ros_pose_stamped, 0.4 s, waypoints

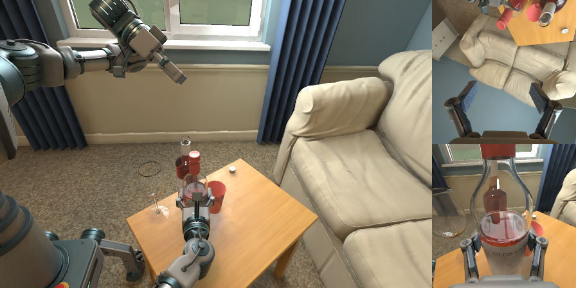R 521 89 647, 0 99 -14, 100 0 0, 72. L 496 163 976, 72 -30 -63, 4 92 -39, 96. Camera 518 -371 1174, 10 80 -59, 99 -10 4
right_pose: {position: {x: 0.5209, y: 0.0892, z: 0.6467}, orientation: {x: -0.536, y: -0.532, z: -0.463, w: 0.464}}
right_gripper: {position: 0.0723}
left_pose: {position: {x: 0.4961, y: 0.1625, z: 0.9759}, orientation: {x: -0.060, y: 0.901, z: -0.191, w: 0.385}}
left_gripper: {position: 0.0960}

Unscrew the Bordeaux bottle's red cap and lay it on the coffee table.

right_pose: {position: {x: 0.5212, y: 0.0888, z: 0.6549}, orientation: {x: -0.535, y: -0.532, z: -0.463, w: 0.465}}
right_gripper: {position: 0.0625}
left_pose: {position: {x: 0.4958, y: 0.1625, z: 0.9756}, orientation: {x: -0.059, y: 0.901, z: -0.190, w: 0.384}}
